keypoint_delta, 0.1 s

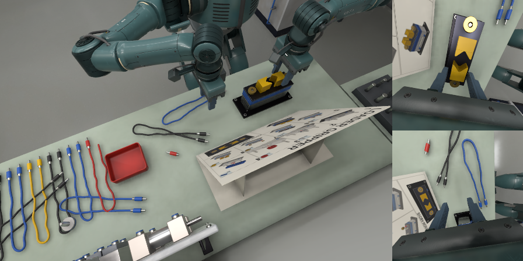R 16 517 336, 1 100 0, -40 0 91, 45. L 260 544 438, 0 100 0, -40 0 91, 45. Base. Camera 667, -3 91 41, 100 4 0

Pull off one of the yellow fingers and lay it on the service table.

L500512500 B500500500
